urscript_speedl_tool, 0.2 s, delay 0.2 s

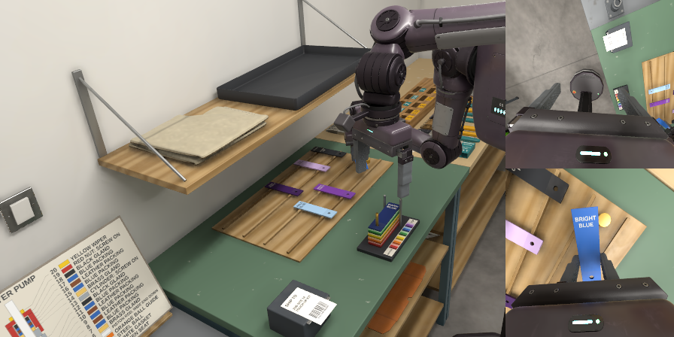R 302 835 1570, 0 98 17, 100 1 -3, 39. L 189 464 777, 0 100 0, -45 0 89, 110. Base. Camera 909, -6 47 88, 99 13 0

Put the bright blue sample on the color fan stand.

speedl(in_tool([-0.065, 0.003, -0.036, 0.01, 0.04, 0.13]), a=5) # right
rq_move(187) # right
speedl(in_tool([-0.006, 0.006, -0.003, 0.00, 0.00, 0.00]), a=5) # left
rq_move(0) # left
set_base([0.000, 0.000, 0.00])
